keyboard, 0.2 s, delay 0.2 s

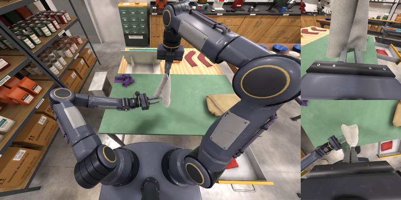R 87 338 422, 1 100 0, 99 -1 -12, 2. L 48 589 412, 96 14 26, 26 -1 -97, 22. Base. Head 0 55. Camera 1590, 0 82 57, 100 0 0

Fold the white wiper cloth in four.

R> x2 L> d4 w1
